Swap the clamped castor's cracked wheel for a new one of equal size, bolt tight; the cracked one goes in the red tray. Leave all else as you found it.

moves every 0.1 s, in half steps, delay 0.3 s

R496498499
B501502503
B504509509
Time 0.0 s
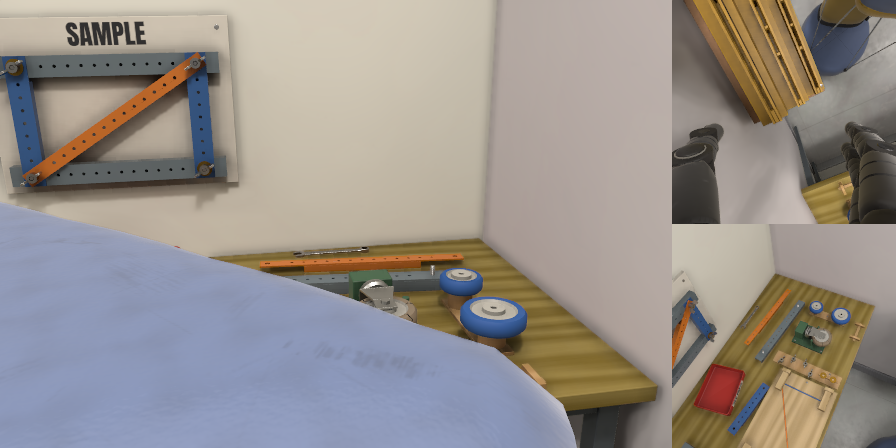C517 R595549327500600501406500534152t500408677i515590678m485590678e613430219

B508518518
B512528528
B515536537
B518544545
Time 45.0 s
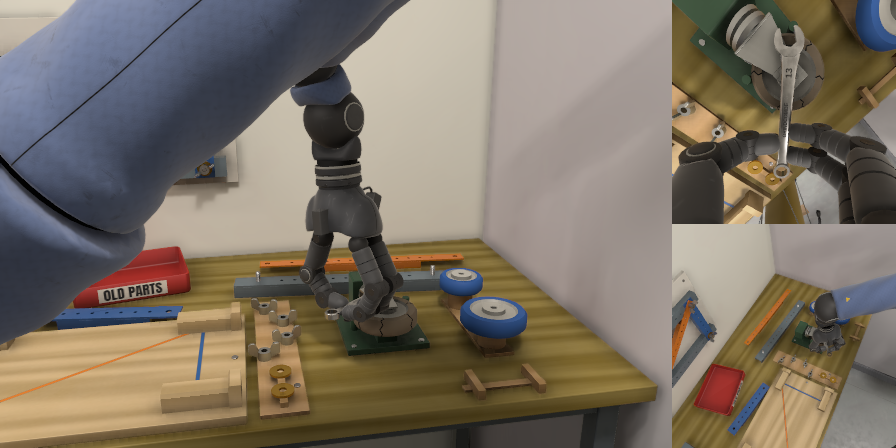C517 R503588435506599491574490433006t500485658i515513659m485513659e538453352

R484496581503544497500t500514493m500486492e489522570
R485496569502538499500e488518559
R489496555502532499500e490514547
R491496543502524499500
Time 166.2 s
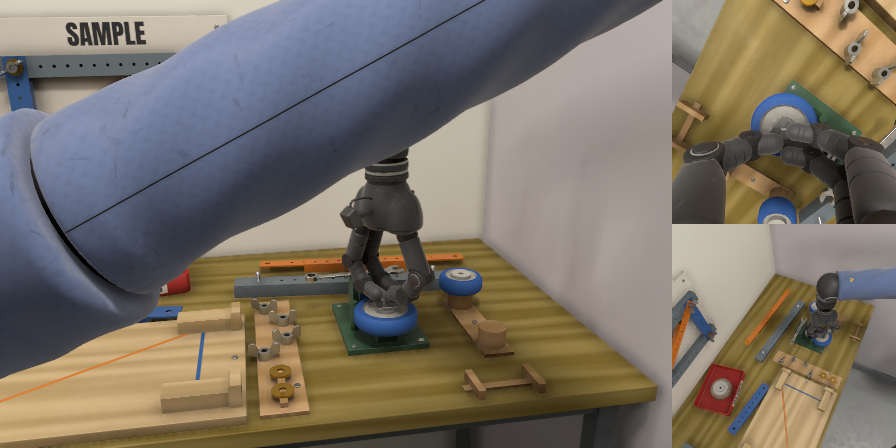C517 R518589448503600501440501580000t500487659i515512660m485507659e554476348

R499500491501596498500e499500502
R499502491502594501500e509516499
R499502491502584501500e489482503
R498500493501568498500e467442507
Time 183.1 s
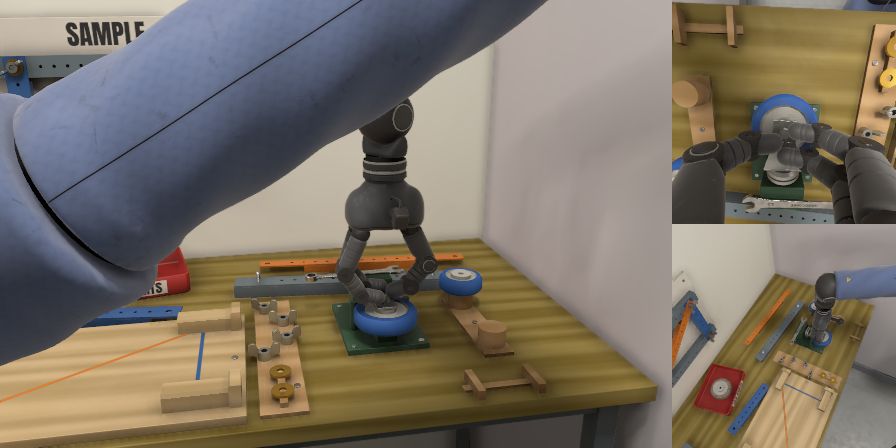C517 R516589448500600500400500495000t500487659i515513661m485503657e549467350

R504500493501598498500
R504500493501598498500
R504500493501598498500
R502500492501600498500
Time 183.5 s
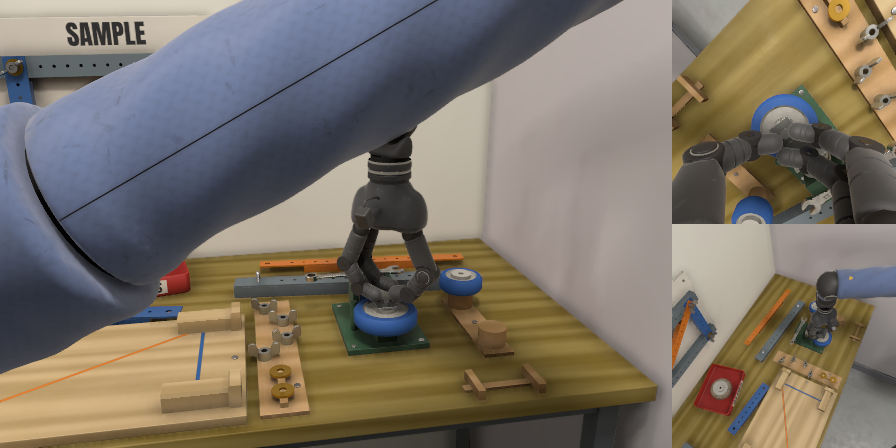C517 R518589448500600500423500564000t500487659i515514661m485502657e552473348

R502500492501598498500
R500500492501592498500e497494497
R500500494501588498500e484468497
R500500494500580500500e473448500
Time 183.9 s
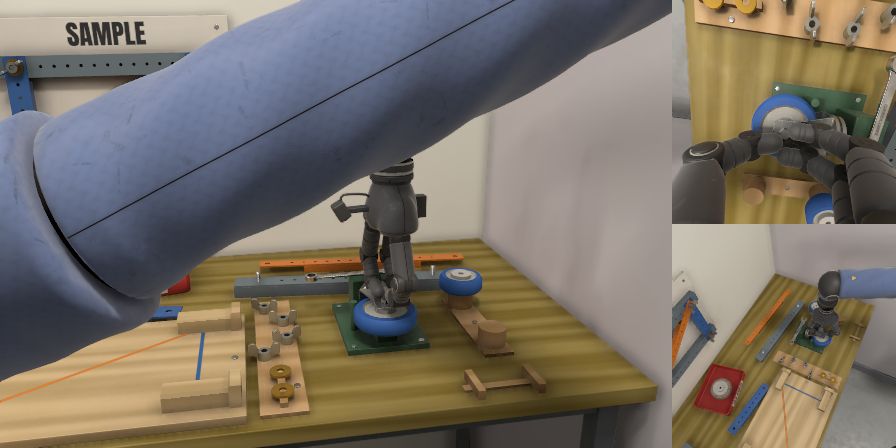C517 R518589447500600500485500599000t500487659i515514661m485502657e555478347

R500498494500568500500e468444501
R499498496501544498500
hold
hold
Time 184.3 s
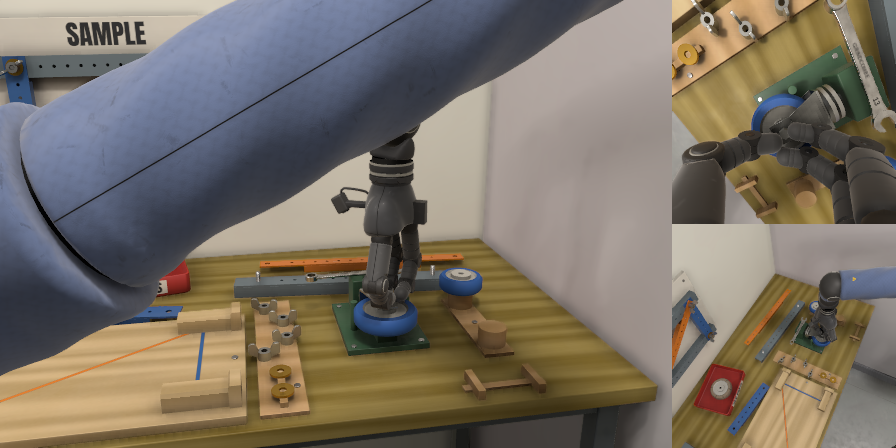C517 R518589446500600500546500589000t500487659i515513661m485502657e552472346

Rt500508496i500489495
R501498498500498500500t500503498i500495498
Rt500499500i500501500m500501500
R501500498500494500500t500498500i500502500m500502500
R501498498500474500500t500497500i500504500m500504500e494492505
R500496500500450500500t500495500i500505500m500505500
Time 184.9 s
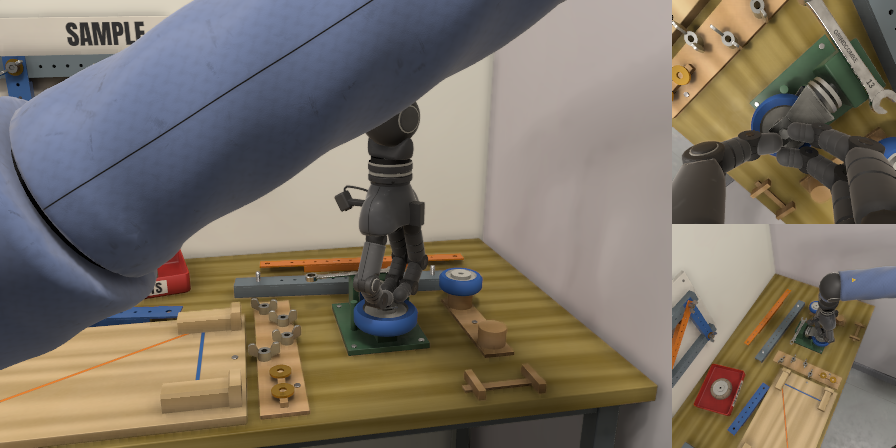C517 R518589445500600500557500582000t500486659i515513661m485502657e550468346

R499496502500428500500t500495500i500505500m500511502
R501498504499412502500t500497500i500502500m500510503e489482507
R501496504499404502500m500509503
R499496504499402502500t500500499i500499499
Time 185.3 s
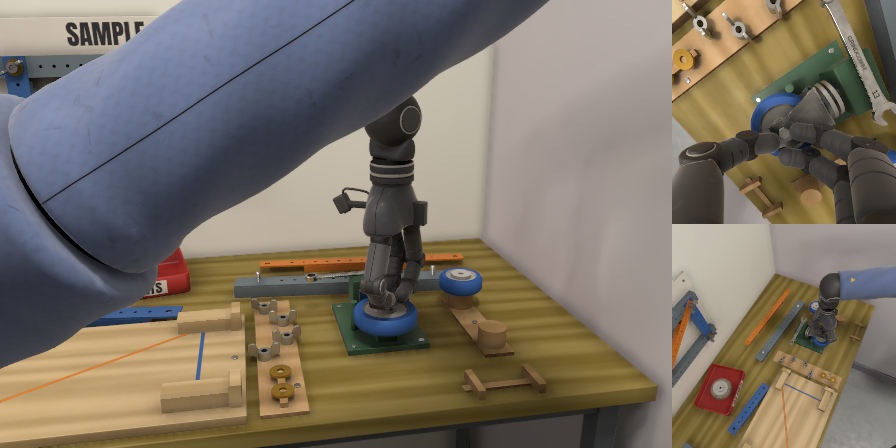C517 R518589446501600500540500592005t500483659i515516661m485506656e549466346

R496496505499400502500e484478512
R494496505502400501500t500501500
R495496503502398501500e480474511
R494496500499400502500
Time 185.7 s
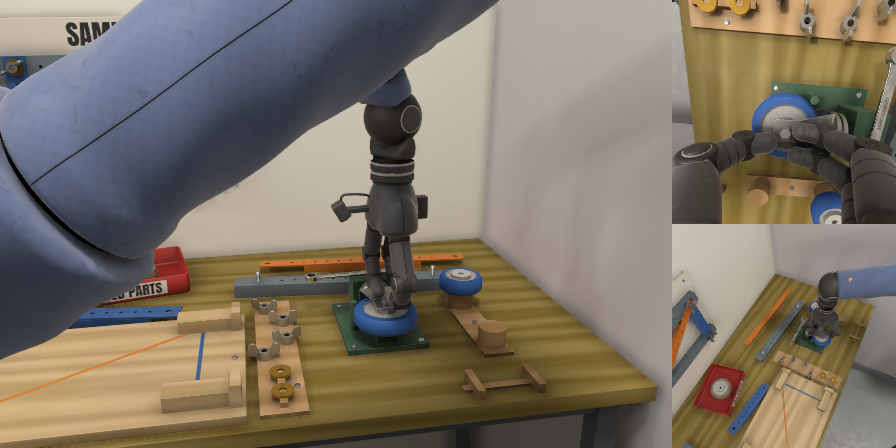C517 R518589447500600499473501596015t500480659i515518661m485516659e545462348

R494496500499400502500
R493498502501400502500e478478512
R492498498500400500500
R491496495500400500500
